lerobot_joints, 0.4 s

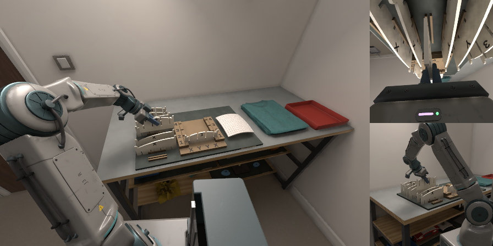R joints 40 29 -49 100 -21 57 96, 39 -506 133, -62 -12 -78, 19 -98 0, 4. Torso joints 430. Base. Head -93 39. Camera -80 64 592, -4 -77 -63, -100 5 0
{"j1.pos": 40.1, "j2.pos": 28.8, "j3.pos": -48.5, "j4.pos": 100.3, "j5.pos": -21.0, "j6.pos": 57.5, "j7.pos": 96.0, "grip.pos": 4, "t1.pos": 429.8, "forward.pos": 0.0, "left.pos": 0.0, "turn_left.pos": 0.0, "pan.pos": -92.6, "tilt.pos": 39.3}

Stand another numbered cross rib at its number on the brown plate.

{"j1.pos": 47.8, "j2.pos": 24.8, "j3.pos": -51.3, "j4.pos": 99.9, "j5.pos": -22.6, "j6.pos": 54.7, "j7.pos": 86.4, "grip.pos": 0, "t1.pos": 429.7, "forward.pos": 0.0, "left.pos": 0.0, "turn_left.pos": 0.0, "pan.pos": -92.6, "tilt.pos": 39.3}
